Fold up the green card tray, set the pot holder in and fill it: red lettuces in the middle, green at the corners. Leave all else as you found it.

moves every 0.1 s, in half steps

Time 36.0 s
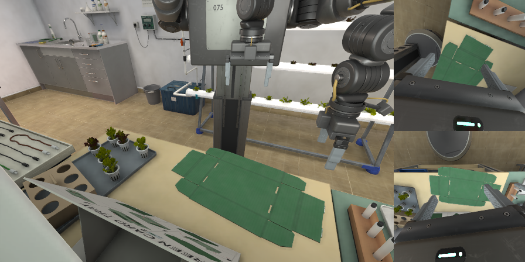C535 R538553397500600500598500478110e482455392 L585588349500600500464500407110e636486358

hold
hold
hold
hold
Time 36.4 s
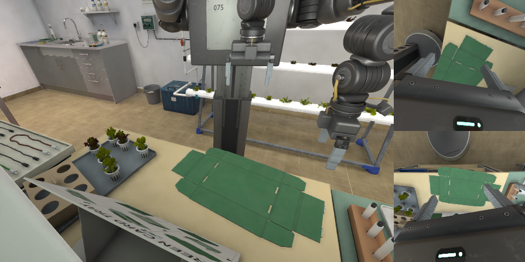C535 R538553397500600500598500478110e482455392 L585588349500600500465500407110e636486359

hold
hold
hold
hold
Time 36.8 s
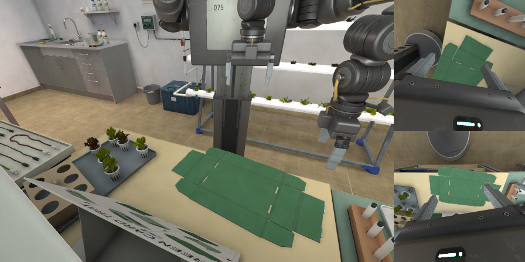C535 R538553397500600500598500478110e482455392 L586588349500600500465500407110e636486359

R484510483500512500460 L487508512500502500500
R471520464500524500460 L475516523500504500500
R456530444500534500460 L462526535500506500500
R447534433500542500460 L453530538500508500500
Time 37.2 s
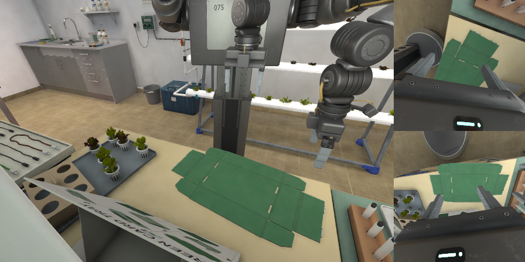C535 R532558389500600500592500460074e477459390 L580592355500600500461500408110e632488357

R444538430500546500460 L451534543500508500500
R444538430500546500460 L451532543500508500500
R444538430500546500460 L451530545500508500500
R444536430498546501460 L451530543500508500500e431522484
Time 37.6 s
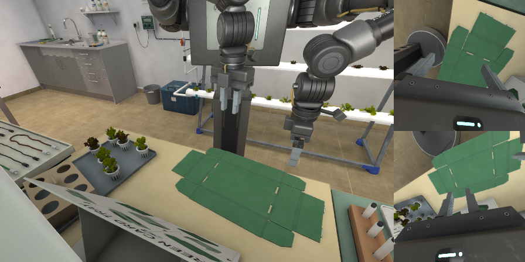C535 R520566374500600501573501432021e467467386 L570599364500600500456500410110e620494352

R444536430498546501471 L448528542500506500500
R445538432497546499500 L448526542500506500500
R445540432499546498500 L446524543500506500500
R450542434500546500500 L446520543500506500500
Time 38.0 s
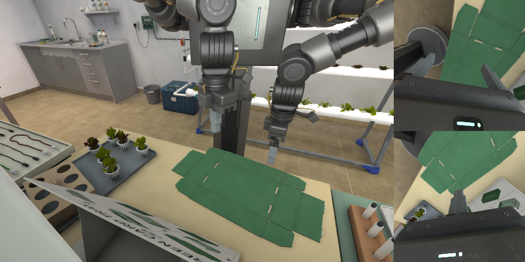C535 R508574359501600501546500411000e459476384 L558604373501600500452500412110e605500350

R452550439498548501500 L444518544501506502500
R458556448498550501500 L443518540501506502500
R464566454498552501500 L443518540500506500500
R469574461500554500500 L441516541500506500500e420516510
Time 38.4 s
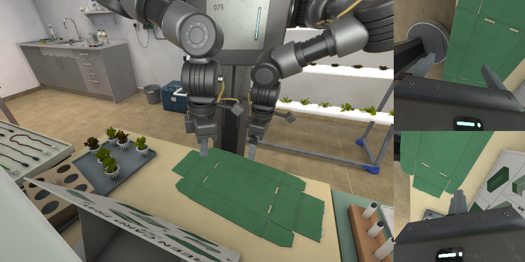C535 R499587348500600501510501400000e456487382 L546608381500600500448500414110e590505351

R472582468500556500500 L441516541
R475586471498558501500 L443514540500504500500
R478590472498560501500 L442514543500506500500
R479590474498558501500 L445518539
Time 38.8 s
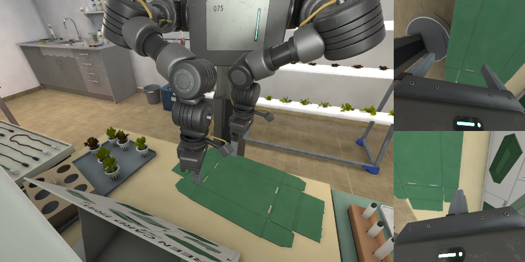C535 R494605342500600501467501405000e457503380 L534612390500600500445500416110e574509354

R480592478498552501500 L454530531499504503500
R484588481498544501500 L468540522495504504500
R491578488500526500500 L485544510493502505500
R499564496500510500500 L494542502493500505500
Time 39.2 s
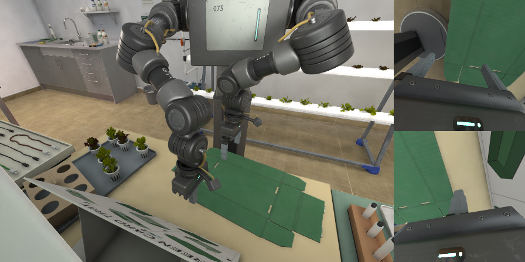C535 R490623339500600501444501417000e460519381 L528620394498600497444496417110e565517358

R502550499 L499536498
R502540499 L499530498e500520504
R500530500 L499524498e498514505
R500520500 L499516498
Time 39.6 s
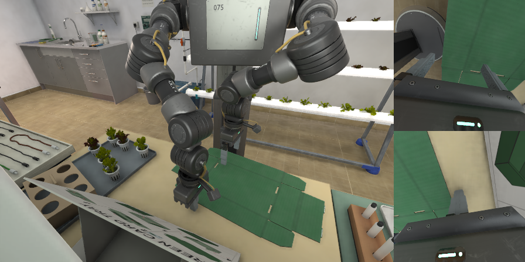C535 R491631339500600501444501417000e464526382 L528626393497600496444495417110e565522359

R501514502 L500510500
hold
hold
hold
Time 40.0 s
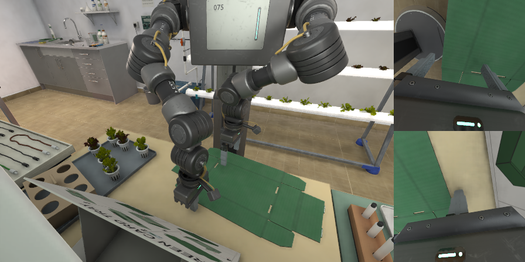C535 R491631339500600500444500417000e465527382 L528627393497600495444495417110e565523360

hold
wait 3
R503504503 L497514493
R505500507 L495524487
R509500512 L492520486
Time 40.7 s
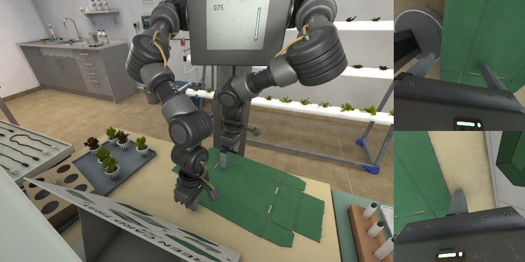C535 R491631339500600500444500417000e464526382 L527629392497600496444495417110e565525360

R513500516 L493510488
R514500518 L494506491
R510500515 L495504493
R506496509
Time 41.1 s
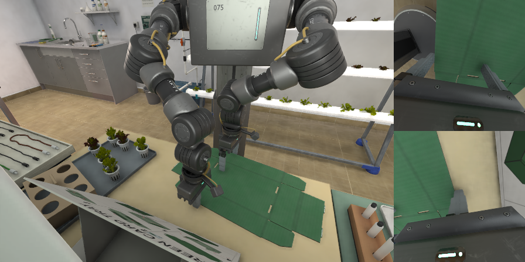C535 R493631341500600500444500417000e463526382 L526631390498600496444495417110e566526360

R505492507
R507486508
R507480508
R509474512
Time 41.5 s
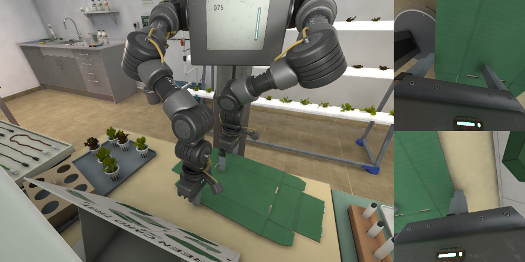C535 R493628342499600499444499417000e462524382 L526631390497600496444495417110e565526360

R510470513 L495502493
R513470516506498493500
R517472521512498491500
R519474527517500489500 L495502493
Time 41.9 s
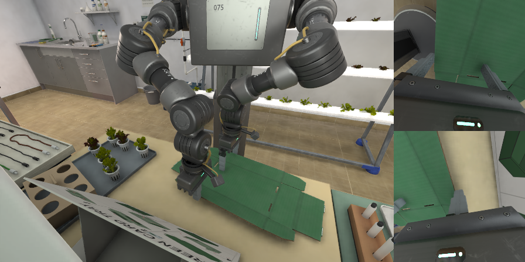C535 R494622343501600501444502417000e459520381 L526631390497600496444495417110e565526360

R523478532519500488500
R525486535518500486500 L498498494498500501500
R528490538516498487500
R530496544517498489500 L498496494497500503500
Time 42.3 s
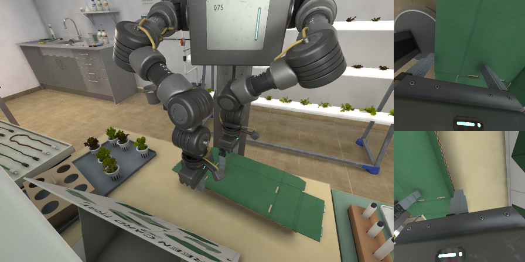C535 R498618348509599511444514418000e457518381 L526631391498600496444495417110e565526360

R532500548516498491500
R530506544512500493500 L498498494496500501500
R527510541
R524516538505500496500
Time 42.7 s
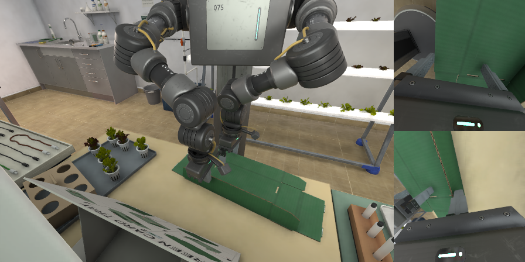C535 R503618357513597519445523419000e457520382 L526630391497600495444494418110e565526360

R522520532
R516522524
R512520519
R506514510
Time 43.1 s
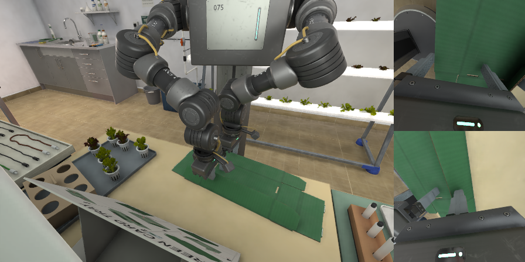C535 R507622362514597520446524420000e457523382 L526630390497600495444494418110e565526360

R501506502
R496496495
R490488485
R481482473496500501500
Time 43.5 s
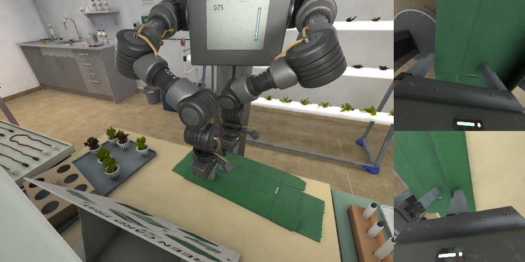C535 R506621361514597520446525420000e457522382 L526630390497600495444494418110e565526360

R474480463493500505500
R471488460490500508500
R472492457487500510500
R472488457485500510500 L499500498
